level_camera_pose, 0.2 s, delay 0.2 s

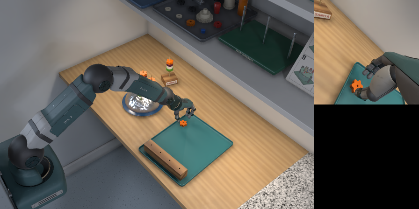R 111 1265 1219, 2 100 1, 82 -2 58, 37, tips 15 21 125, 21 72 126, 4 73 126. Camera 1316, 0 70 72, 100 1 0
R528816555502600501582498558037t500500500i500500500m500500500

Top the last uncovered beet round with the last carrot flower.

R528819555502600501582498558037
